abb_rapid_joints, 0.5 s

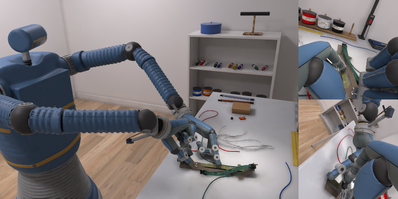R joints 95 18 78 51 -40 -45 -92, 929 -24 66, 48 17 -86, -11 98 13, 9, tips 25 48 198, 29 96 200, 11 72 101, -18 69 90. L joints 107 12 36 65 -73 3 87, 971 15 29, 17 -74 -65, -98 -22 -1, 96, tips 26 9 198, 27 -154 201, 11 -70 120, -18 -65 106. Torso joints 58. Camera 1230 -939 729, -43 82 -39, 89 44 -4
T_ROB_R: MoveAbsJ [95.2,18.3,78.4,50.8,-40.4,-45.2,-91.5], vmax, fine, tool0;
T_ROB_R: g_MoveTo 9.4;
T_ROB_R: Set_thumb [25.1,48.3,197.9];
T_ROB_R: Set_index [29.1,95.6,200.0];
T_ROB_R: Set_middle [11.4,71.7,101.3];
T_ROB_R: Set_ring [-18.4,68.8,89.8];
T_ROB_L: MoveAbsJ [107.0,12.5,36.0,64.9,-73.3,2.6,87.5], vmax, fine, tool0;
T_ROB_L: g_MoveTo 95.7;
T_ROB_L: Set_thumb [26.5,9.4,198.1];
T_ROB_L: Set_index [27.0,-154.2,201.2];
T_ROB_L: Set_middle [10.9,-70.0,120.0];
T_ROB_L: Set_ring [-18.4,-64.5,106.2];
Set_torso [57.8];

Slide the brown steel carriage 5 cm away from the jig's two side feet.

T_ROB_R: g_MoveTo 15.3;
T_ROB_R: Set_thumb [26.8,45.8,197.9];
T_ROB_R: Set_index [28.2,103.1,199.9];
T_ROB_R: Set_middle [10.8,70.8,113.3];
T_ROB_R: Set_ring [-18.4,64.9,104.4];
T_ROB_L: MoveAbsJ [106.9,12.5,36.1,64.8,-73.4,2.5,87.5], vmax, fine, tool0;
T_ROB_L: Set_thumb [26.4,9.3,197.8];
T_ROB_L: Set_index [26.7,-158.8,199.6];
T_ROB_L: Set_middle [10.9,-70.0,120.1];
T_ROB_L: Set_ring [-18.5,-64.5,106.4];
